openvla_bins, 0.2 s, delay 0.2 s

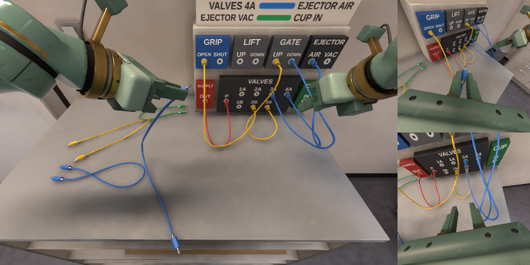R 267 -62 392, -6 16 99, 100 -7 7, 28. L -41 -78 316, 64 -1 77, 64 56 -53, 13. Base. Head 0 46. Camera 1288, 0 -69 -72

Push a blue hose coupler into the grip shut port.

128 128 128 128 128 128 65 122 93 106 137 106 97 1 128 128 128 128 128
